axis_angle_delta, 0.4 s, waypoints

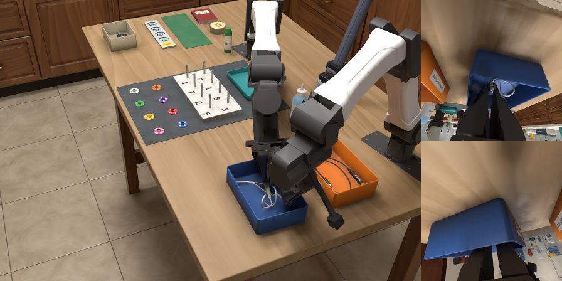R 414 202 23, 28 56 -78, -88 47 2, 9. L 438 302 51, -4 -50 -86, 99 -14 4, 8. Camera 984 829 809, -43 -65 -63, -84 55 1

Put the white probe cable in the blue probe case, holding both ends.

right position: 0.0 0.0 0.0; gripper: 0.0
left position: 3.3 -1.9 -1.2; rotation: -0.64 0.30 0.70 7.2; gripper: 0.0
